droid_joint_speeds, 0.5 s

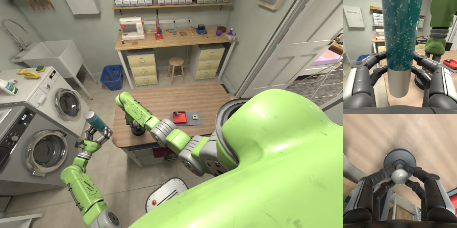R joints -14 20 42 32 142 115 -133, 598 -70 97, 0 0 -100, 32 -95 0, 21, tips 19 -19 146, 18 18 147, -18 19 147, -18 -18 147. L joints 16 -8 26 68 112 -72 17, 612 121 201, 70 -71 0, -71 -70 0, 50, tips 18 33 146, 18 -34 146, -18 -34 146, -18 33 146. Torso joints 835. Base. Head -34 54. Camera 96 -40 822, 48 -33 -81, -56 -83 0

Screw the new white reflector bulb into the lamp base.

[0.00, 0.05, -0.23, 0.26, -0.05, 0.10, 1.95, 1.00, -0.001, 0.040, -0.020, 0.000, -0.062, -0.036, 0.000, -0.064, -0.035, 0.000, 0.063, -0.036, 0.00, 0.00, 0.00, 0.00, 0.00, 0.00, 0.00, 0.72, 0.000, 0.000, 0.000, 0.000, 0.000, 0.000, 0.000, 0.000, 0.000, 0.000, 0.000, 0.000, 0.000, 0.000, 0.000, 0.000, 0.00, 0.00]
